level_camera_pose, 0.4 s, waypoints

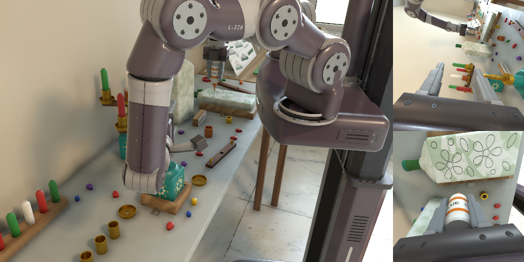R 84 498 1344, 0 100 -1, 95 0 -31, 35. L -55 367 721, 13 0 99, 0 100 0, 55. Base. Camera 659, 1 49 87, 100 -2 0
R521625586500600499595500469035 L486592430513500599500600500055 B500500500

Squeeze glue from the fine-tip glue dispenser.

R520629600500600501595501468027
